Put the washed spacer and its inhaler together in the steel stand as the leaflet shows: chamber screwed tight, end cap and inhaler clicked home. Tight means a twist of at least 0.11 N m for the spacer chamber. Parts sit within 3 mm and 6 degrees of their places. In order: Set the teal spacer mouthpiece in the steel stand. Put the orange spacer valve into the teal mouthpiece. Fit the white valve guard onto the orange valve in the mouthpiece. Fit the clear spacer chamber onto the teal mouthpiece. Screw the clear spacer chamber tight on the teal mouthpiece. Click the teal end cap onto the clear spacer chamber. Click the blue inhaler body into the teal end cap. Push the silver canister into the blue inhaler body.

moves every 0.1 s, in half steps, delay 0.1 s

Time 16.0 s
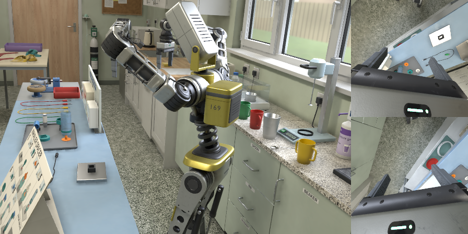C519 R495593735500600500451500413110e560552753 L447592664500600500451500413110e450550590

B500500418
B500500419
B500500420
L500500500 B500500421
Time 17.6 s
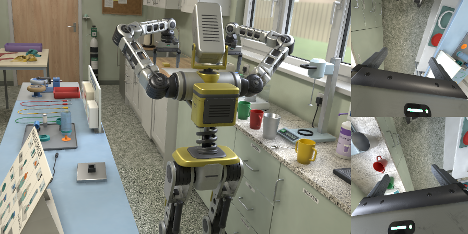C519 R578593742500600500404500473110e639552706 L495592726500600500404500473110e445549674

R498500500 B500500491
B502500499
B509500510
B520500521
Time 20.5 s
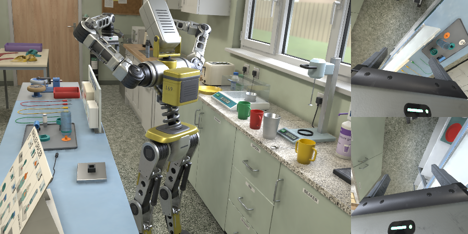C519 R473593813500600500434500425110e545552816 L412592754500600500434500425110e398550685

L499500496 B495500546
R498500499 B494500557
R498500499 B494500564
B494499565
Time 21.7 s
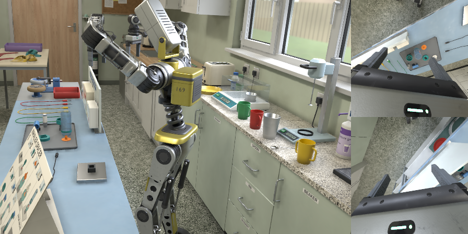C519 R443593794500600500464500407110e508552821 L406592718500600500464500407110e417550647

hold
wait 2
L498500500
L493500504503500503500
L486502510506502507500
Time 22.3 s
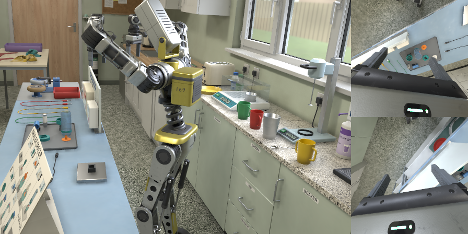C519 R443593794500600500464500407110e509552822 L406592718500600500464500407110e417550647

L479502515508502508500
L468500520511502512500
L459500527515504517500
L452498530516504523500
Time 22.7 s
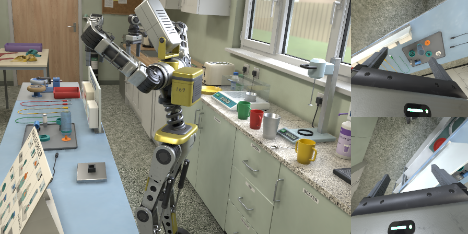C519 R443593794500600500464500407110e509552822 L401592721493600506463503407110e417550647

L443492535519506526500
L435486539520508530500
L430482540521510534500
L424476543522512538500
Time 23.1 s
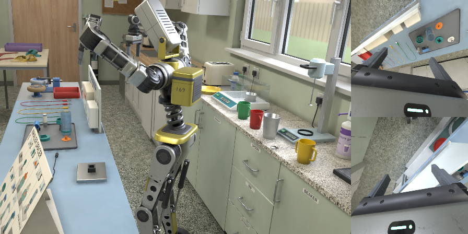C519 R443593794500600500464500407110e509552822 L389591728475595520457508410110e415552647

L420466544523516542500
L418456545522518548500e497506497
L420446544521520552500
L427434545518522557500
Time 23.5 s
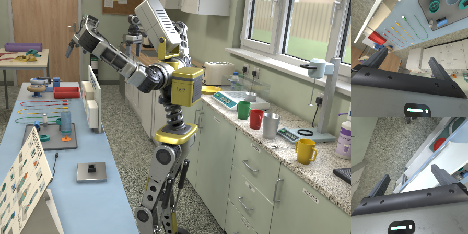C519 R443593794500600500464500407110e509552822 L371584738450578539445506417110e414554647

L432428544517524560500
L442422541514528565500
L454418538509530570500
L468416539506532573500
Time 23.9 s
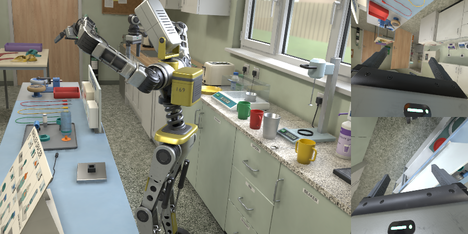C519 R443593794500600500464500407110e509552822 L356568748431544558431486429110e412557647

L485420539502534574500
L503428536496534575500
L519440534490534577500
L533456533487536580500
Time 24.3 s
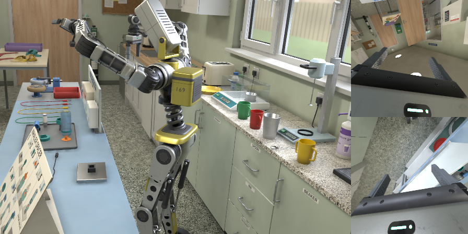C519 R443593794500600500464500407110e509552822 L352551756435506576434447447110e410560647

L545476530480538579500
L552498526476536578500
L557520523472536577500
L559542520465538577500e492514502
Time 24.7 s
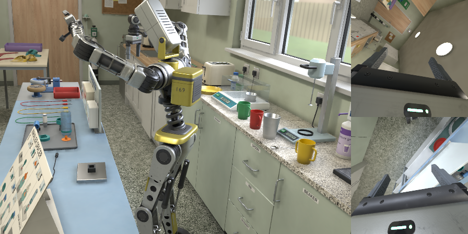C519 R443593794500600500464500407110e509552822 L361545763462487591467409473110e408564646

L556558517462540578500
L547574515455540577500
L536574512456538571500e496502526
L524570504456534562500e496500532
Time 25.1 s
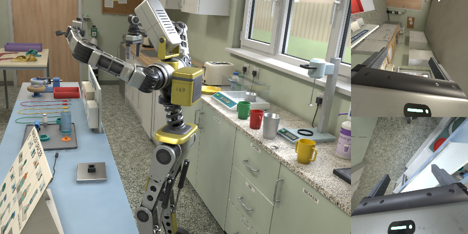C519 R443593794500600500464500407110e509552822 L373557767495503600521402504110e407566648

L509572496452532557500e499494537
L499570486451530551500e502490541
L490568476451528545500e502492541
L481564466450524541500e503492538
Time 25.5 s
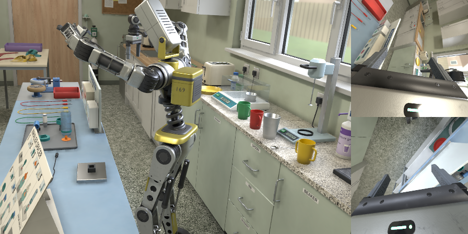C519 R443593794500600500464500407110e509552822 L376573766510540591564427525110e407566655

L477558456449520535500e505492536
L475552449449518529500e507492535
L474544445450516525500e506494533
L473536441453514520500e508494531
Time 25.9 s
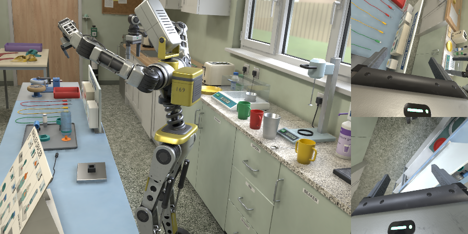C519 R443593794500600500464500407110e509552822 L371586757508574567585460534110e407564663

L476528438454510515500e507494529
L480520437458508513500e507496527
L483512440461506510500e506498525
L487508446465504507500e504498526
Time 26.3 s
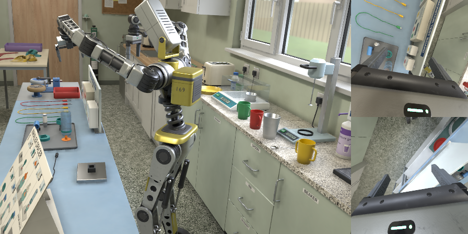C519 R443593794500600500464500407110e509552822 L365592743502593538592483536110e409563670

L492504451468502504500e505496521
L495500454471502501500e505498519
L496498460475500500500e504498517
L498498467480500501500e505498513
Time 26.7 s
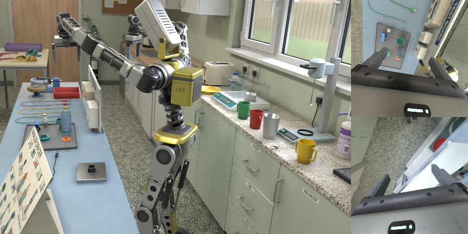C519 R443593794500600500464500407110e509552822 L363593731500599514593495536110e410563674

L498496474484500500500e507500513
L500496482489500499500e502500510
L501498489494500500500e501500504
hold
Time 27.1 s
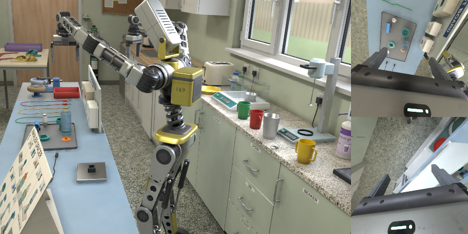C519 R443593794500600500464500407110e509552822 L363592726500600501593499537110e411562677

L500500498
hold
hold
L498512500
L499528502500500500468
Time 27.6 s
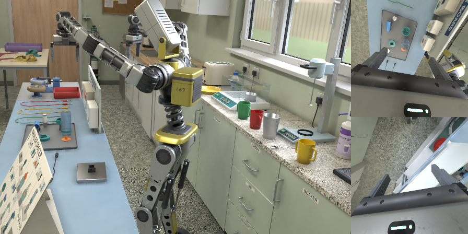C519 R443593794500600500464500407110e509552822 L363592725500600500593500537110e411562677

L497554503
L495574503
L493594504
L493606504
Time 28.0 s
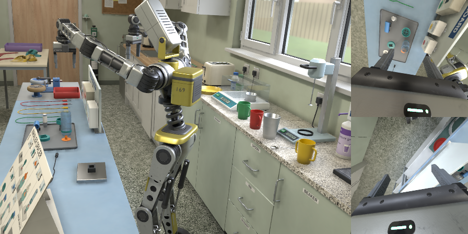C519 R443593794500600500464500407110e509552822 L362603725500600500593500537078e408567672

L493610504
L493610504
L493610504
L493610504
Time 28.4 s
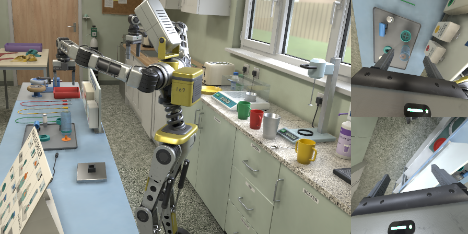C519 R443593794500600500464500407110e509552822 L361628726500600500593500537078e403578668

L493604504
L495592503
L495572503
L497552503
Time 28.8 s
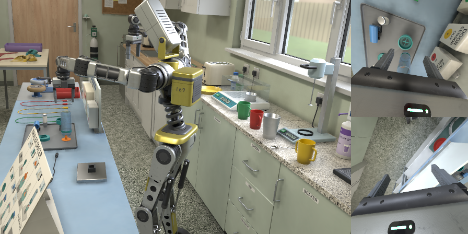C519 R443593794500600500464500407110e509552822 L359651727500600500593500537078e401589669

L498530500
L498514500
hold
hold
